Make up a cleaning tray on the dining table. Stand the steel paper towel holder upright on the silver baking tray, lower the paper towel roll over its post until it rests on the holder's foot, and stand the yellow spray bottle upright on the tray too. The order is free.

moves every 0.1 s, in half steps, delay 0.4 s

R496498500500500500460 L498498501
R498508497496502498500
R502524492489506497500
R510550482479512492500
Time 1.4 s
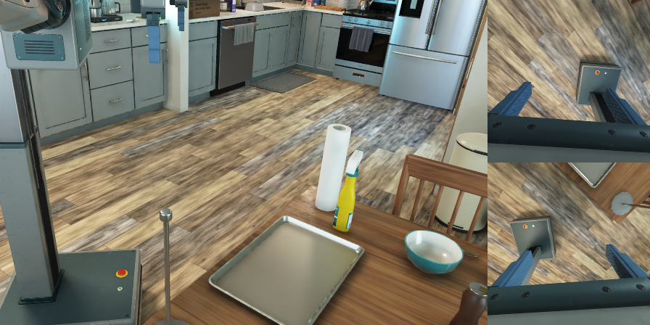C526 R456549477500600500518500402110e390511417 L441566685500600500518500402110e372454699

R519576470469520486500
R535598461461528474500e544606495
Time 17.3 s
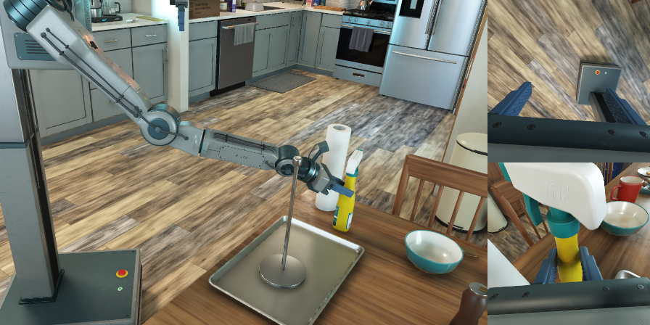C526 R589647516590543508509500400032e451601510 L441566686500600500518500402110e371454699

R473438481499502498500
R446454464502504499500
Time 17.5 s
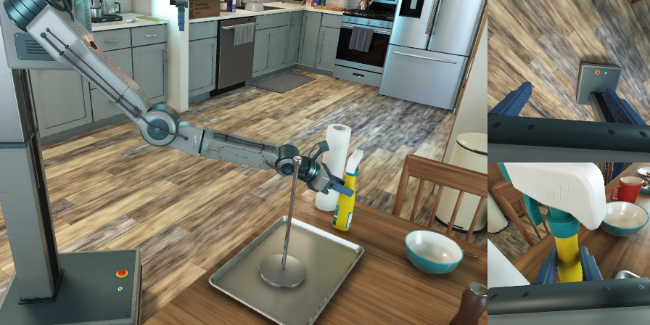C526 R589644516590543508509500400032e450602510 L442566686500600500518500402110e371454699

R418474449502508499500
R395492441501510497500
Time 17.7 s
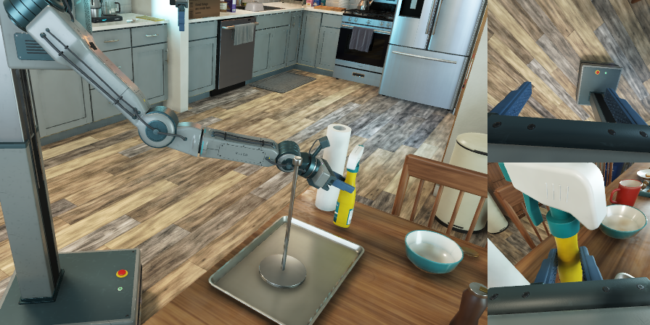C526 R589641516590543508509500400032e449604509 L442566686500600500518500402110e371454699

R382506442499510498500
R379512449499510498500
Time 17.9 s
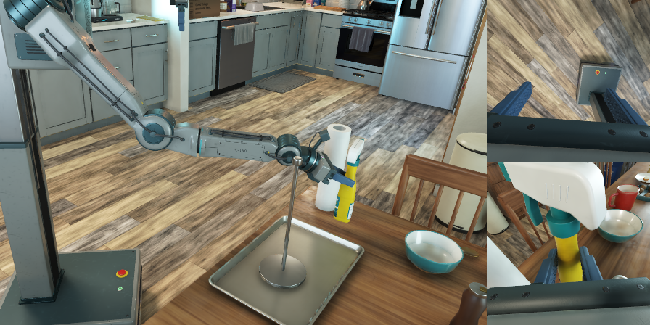C526 R587636514590543508509500400032e445607506 L442566686500600500518500402110e371454699

R382516454499510498500
R399514463501510497500
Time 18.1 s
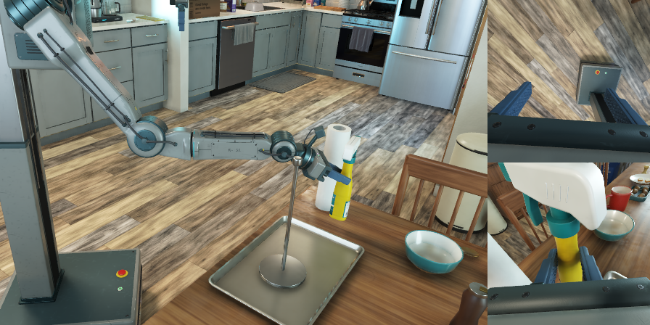C526 R580635510590543506506500400032e437613502 L442566686500600500518500402110e371454699

R421512473
R449506484500506500500
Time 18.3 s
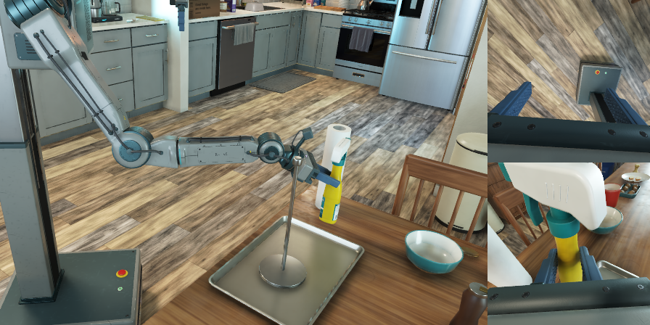C526 R571635505590543503503500400032e428618497 L441566685500600500518500402110e371454699

R472502491500502500500
hold
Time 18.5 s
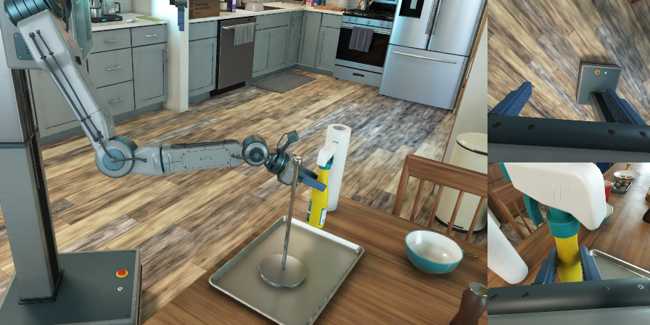C526 R561637501590543500501500400032e419622492 L441566685500600500518500402110e371454699

hold
R497496499
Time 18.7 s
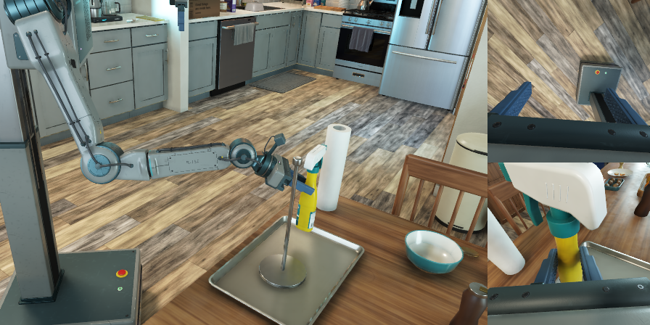C526 R555638499591542499499500400032e414624490 L441566685500600500518500402110e371454699

hold
R497498499
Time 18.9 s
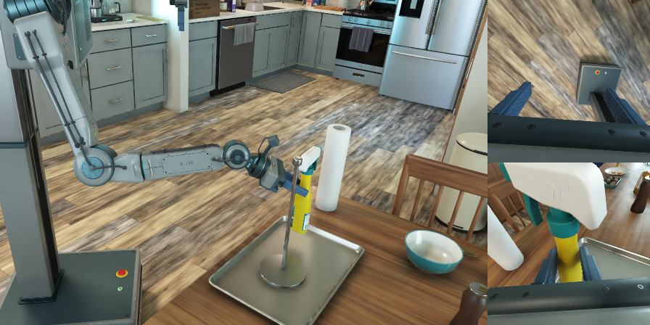C526 R553639498590543498498500400032e413624489 L441566685500600500518500402110e371454699

R497506499
R497518499
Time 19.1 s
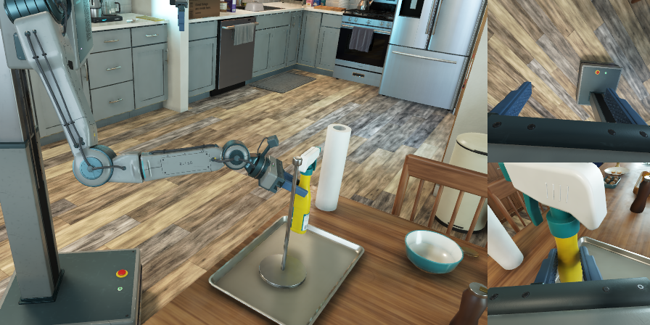C526 R553639498590543498498500400032e413624489 L442566685500600500518500402110e371454699

R497526499
R497526499
R497522499
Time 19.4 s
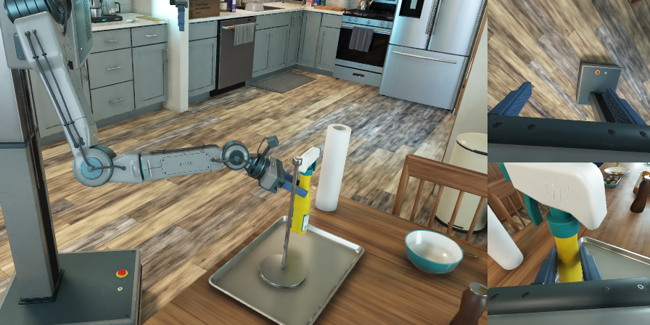C526 R553639498590543498498500400032e413624489 L441566685500600500518500402110e371454699

R498516501500500500540
R496510500
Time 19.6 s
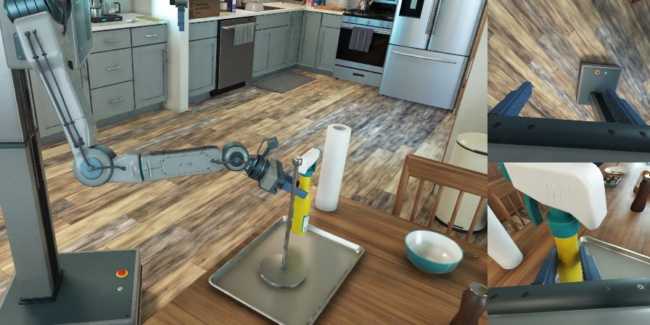C526 R553641498590543498498500400032e413624490 L441566685500600500518500402110e371454699

hold
hold
